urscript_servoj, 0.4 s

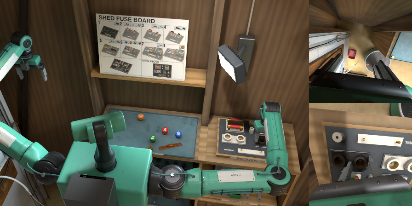R joints 100 84 -97 85 -89 93 -13, 503 -660 58, 0 0 -100, -24 97 0, 49. L joints 150 63 -123 90 115 -112 24, 499 476 342, 0 0 -100, 0 -100 0, 110. Torso joints 499. Base. Camera -673 -312 1387, 71 12 -69, 15 -99 -2
servoj([1.7429, 1.4677, -1.6865, 1.4863, -1.5611, 1.6234, -0.2257]) # right
rq_move(141) # right
servoj([2.6171, 1.0966, -2.1459, 1.5626, 2.0083, -1.9566, 0.4184]) # left
rq_move(0) # left
set_torso([0.499])
set_base([0.000, 0.000, 0.0000])

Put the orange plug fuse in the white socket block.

servoj([1.7628, 1.4603, -1.6176, 1.7070, -1.5417, 1.6994, -0.2425]) # right
rq_move(148) # right
servoj([2.6161, 1.0961, -2.1461, 1.5619, 2.0083, -1.9560, 0.4179]) # left
set_base([0.000, 0.000, 0.0002])
